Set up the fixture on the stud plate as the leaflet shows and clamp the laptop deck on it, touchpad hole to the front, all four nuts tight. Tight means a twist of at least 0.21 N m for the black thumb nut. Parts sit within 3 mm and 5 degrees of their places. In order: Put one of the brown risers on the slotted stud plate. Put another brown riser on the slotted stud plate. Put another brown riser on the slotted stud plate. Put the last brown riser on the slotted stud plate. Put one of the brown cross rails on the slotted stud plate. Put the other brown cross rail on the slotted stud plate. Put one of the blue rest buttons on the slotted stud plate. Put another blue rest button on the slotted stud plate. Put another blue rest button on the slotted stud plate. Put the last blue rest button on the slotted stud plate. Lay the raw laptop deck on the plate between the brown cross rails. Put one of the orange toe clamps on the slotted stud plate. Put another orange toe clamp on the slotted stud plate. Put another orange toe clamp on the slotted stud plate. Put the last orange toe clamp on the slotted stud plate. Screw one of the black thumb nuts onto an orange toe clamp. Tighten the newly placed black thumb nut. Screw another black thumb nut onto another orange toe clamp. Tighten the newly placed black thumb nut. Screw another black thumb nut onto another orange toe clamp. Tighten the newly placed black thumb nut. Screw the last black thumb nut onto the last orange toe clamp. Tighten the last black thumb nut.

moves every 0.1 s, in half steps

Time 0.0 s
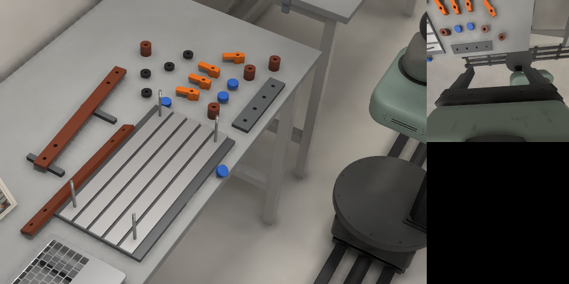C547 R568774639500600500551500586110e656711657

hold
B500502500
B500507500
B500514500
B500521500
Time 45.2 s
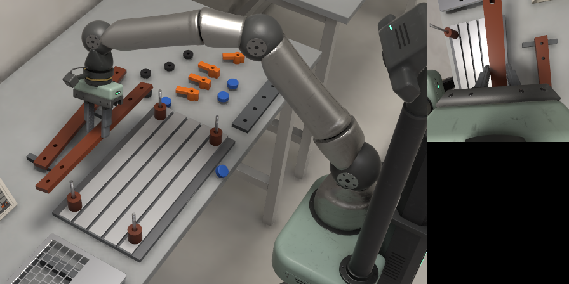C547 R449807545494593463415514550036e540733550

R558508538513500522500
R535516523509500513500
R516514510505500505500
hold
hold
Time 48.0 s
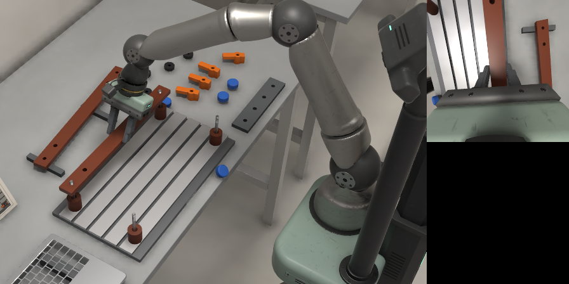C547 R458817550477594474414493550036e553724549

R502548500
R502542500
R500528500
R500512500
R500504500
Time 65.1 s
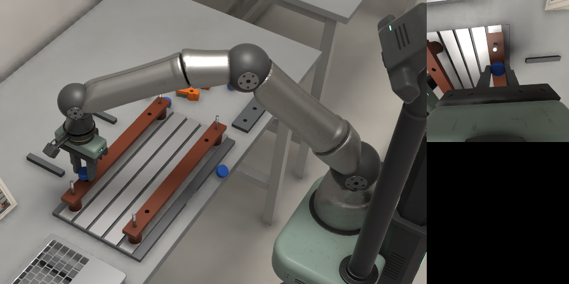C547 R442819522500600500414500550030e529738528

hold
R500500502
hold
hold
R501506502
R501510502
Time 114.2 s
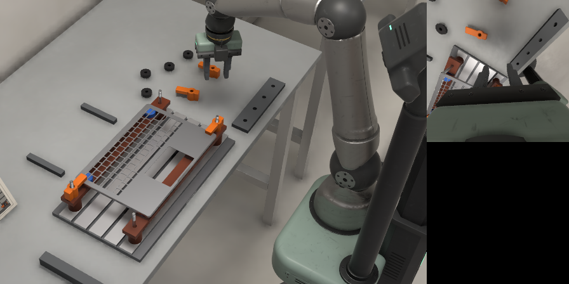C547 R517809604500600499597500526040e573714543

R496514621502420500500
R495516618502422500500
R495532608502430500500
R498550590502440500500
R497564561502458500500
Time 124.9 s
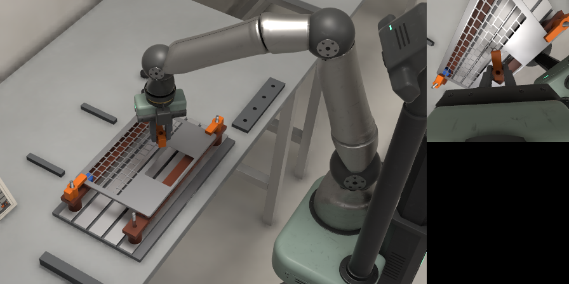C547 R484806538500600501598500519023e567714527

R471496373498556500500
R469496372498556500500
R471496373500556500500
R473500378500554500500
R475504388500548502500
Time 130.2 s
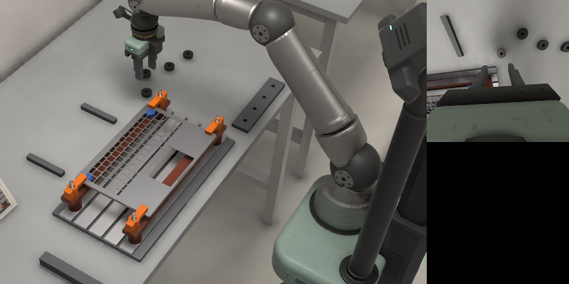C547 R471818611500600499555500584046e544736563

R498584524502492500500
R499570510502496500500
R501552504
R500528502
R500508500
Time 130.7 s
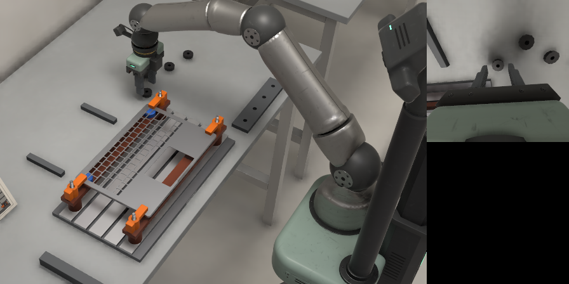C547 R471834615500600500551500586046e540742568

hold
hold
hold
R500512500
R500522498
R502528499
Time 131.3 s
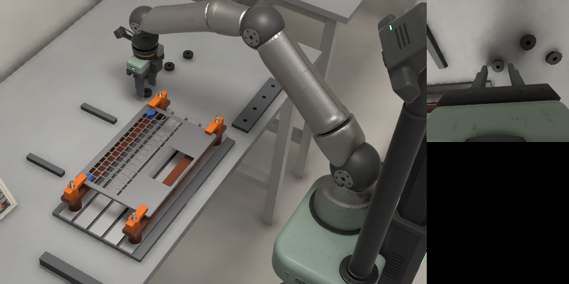C547 R471837615500600500551500586046e540743568

R502528500
R500518500
R500506500500500502478
R500500500
R500500500500500500500
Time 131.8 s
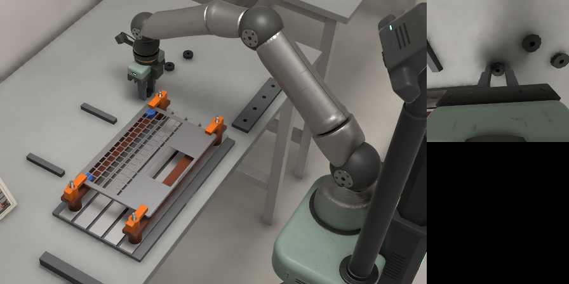C547 R471841615500600500551501586029e539744569

hold
R500498500
R500486500500500500493
R500470498500498500504
R497442489500490500500
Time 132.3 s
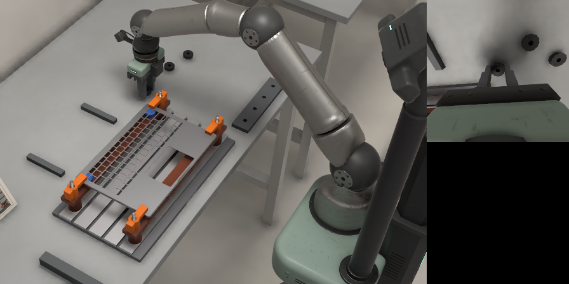C547 R471838615500600500551500586029e540743568

R492424475500476500500
R481430446500452500500
R471448420500428500500
R466466407500416498500
R467478403500412500500
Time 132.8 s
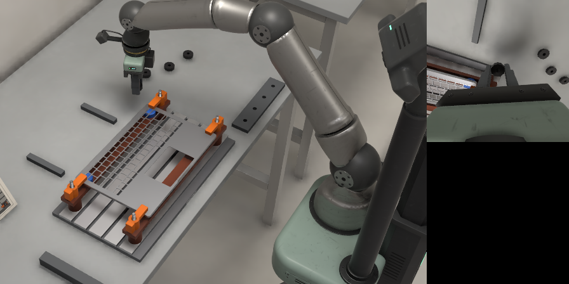C547 R465821598500600500500500600029e543736561

R468484401500412500500
R468482401500412500500
R468484401500410500500
R467484403500410500500e490502489
R467482403498412500500
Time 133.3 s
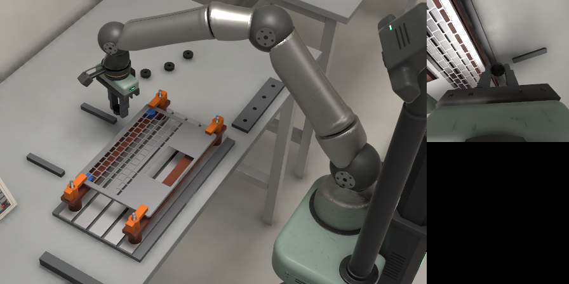C547 R456817571500600500424500565029e542734556

R467484403498412500500
R466484400500412500500
R467482403500412502500
R467482403500412502500
R467482403500412500500
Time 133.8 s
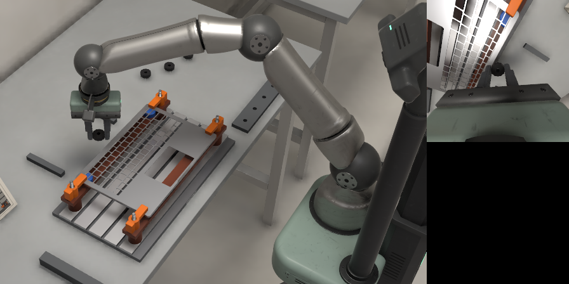C547 R447812546500600500400500494029e535737551

R466484400500412500500
R467486403500412500500
R468486405500414500500
R471492412500420500500
R477506436500442502500
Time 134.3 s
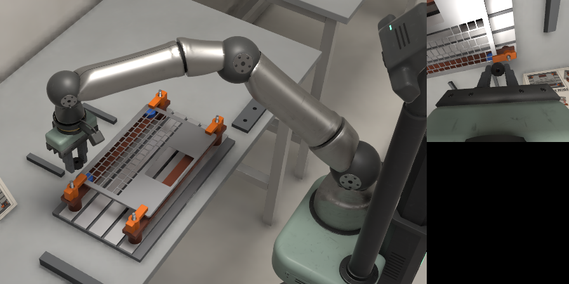C547 R438808519500600500438500421029e524746541

R487516462500464502500
R494512484500482500500
R498504493
hold
hold
hold
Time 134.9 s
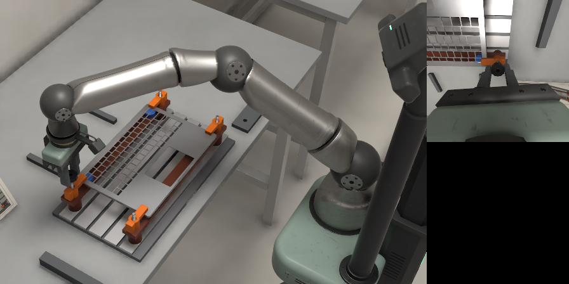C547 R435810511500600500459500409029e522749539

hold
R500504502
R499510504
R499516504
R500520500
R500520500
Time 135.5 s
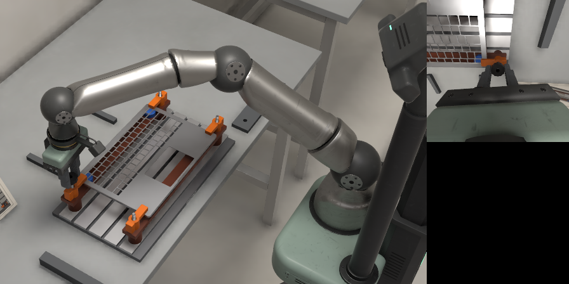C547 R435813512500600500459500409029e521749540

R500520500500508500500
R500512500500548500500
R500504502500592500500
R500502502500612500500
R500502502500616500500
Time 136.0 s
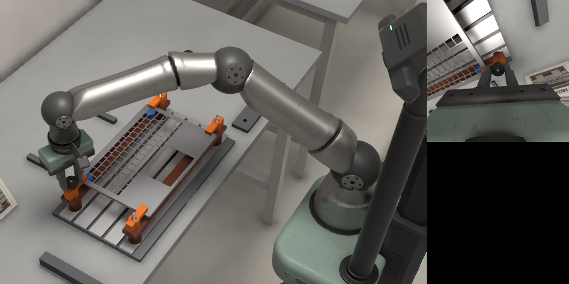C547 R435816512500600500415500447029e522748537

R501502502500616500500
R502502500500614500500
R500502500500614500500
R500502500500616500500
R500502500500616500500
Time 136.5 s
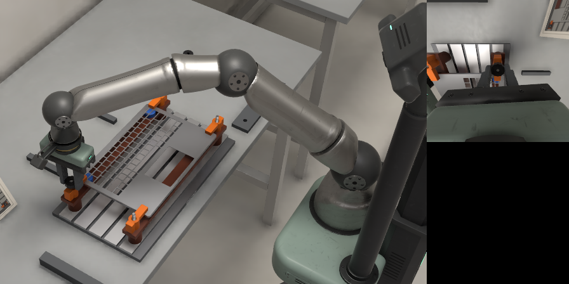C547 R436816512500600499415500553029e523745531

R500502500500614498500e502498484
R500502500500614498500
R500502500500616500500
R500502500500616500500
R500502500500614500500
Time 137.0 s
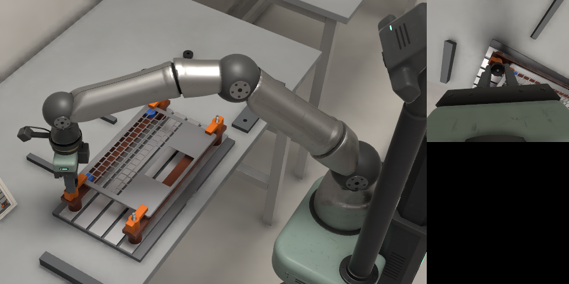C547 R436816512500600500509500600029e524743525

R498502500500614500500
R498502500500616500500
R498502501500616500500
R498502501500614500500
R498502501500614500500
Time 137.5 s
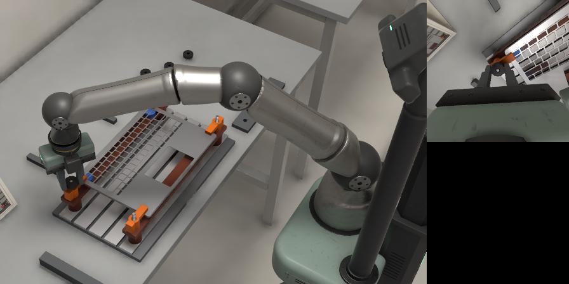C547 R436816511500600500593500537029e525743519

R498502501500616500500
R498502501500616500500
R500502502500614500500
R500502502500614498500
R500502502500606498500
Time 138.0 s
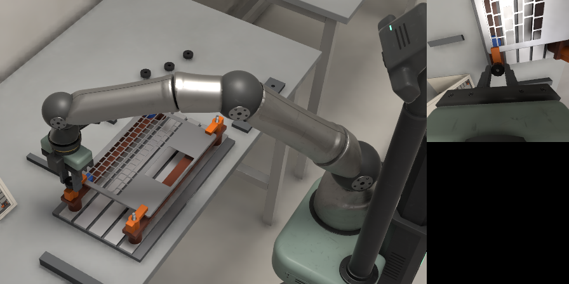C547 R435816511500600500575500433029e525744512

R500502502500566500500
R500502502500522500500
hold
hold
R500502502500500500510
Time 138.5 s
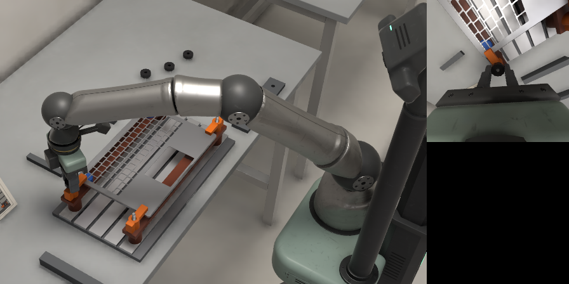C547 R435816512500600499552500414029e525744511

hold
hold
hold
R500500500500472500500
R500498500502426500500
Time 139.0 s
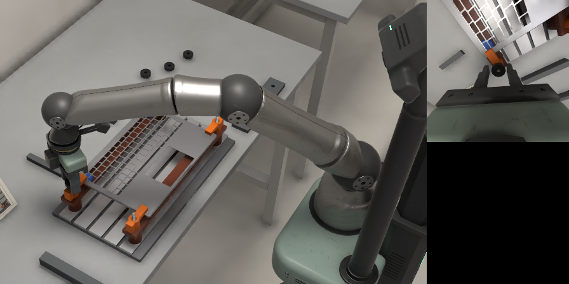C547 R435817512500600500559500419039e525744511

R500498500502396500500
R500498500500386500500
R500498500500386500500
R500498500500386500500
R500500500500386498500
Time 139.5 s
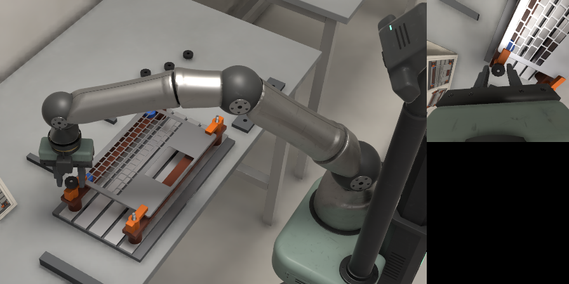C547 R435816512499600500599501511039e525743517

R500500500500384498500
R502500500500384500500
R502498500500386500500
R500498500500386500500
R500500500500386500500
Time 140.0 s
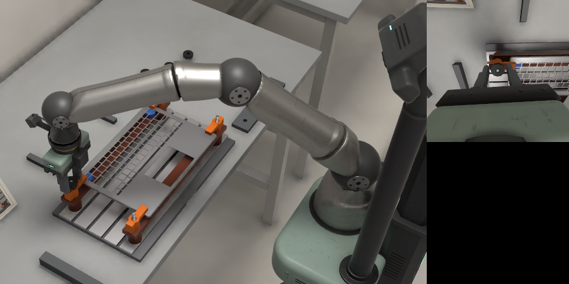C547 R435816512500600500544500590039e524743523

R500500500500386500500
R500500500500386498500
R500500500500386498500
R500498500500386500500
R500500500500384500500e496508530
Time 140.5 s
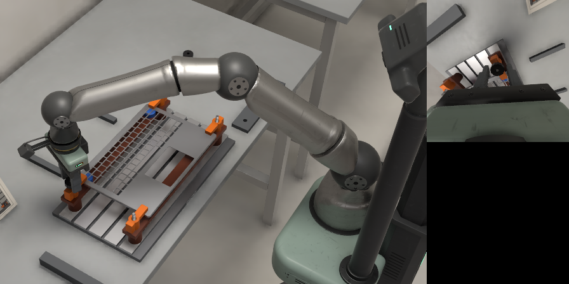C547 R435815512500600500432500573039e524744529

R500502500500384500500
R500500500500386500500
R500498498500386500500
R500500500500386500500
R500502502500386500500
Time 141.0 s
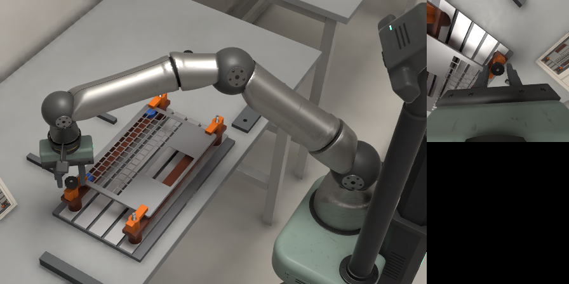C547 R435815512500600500402500482039e522747536

R500500500500386500500
R500500500500386500500
R500500500500412500485
R500500500500458500500
hold
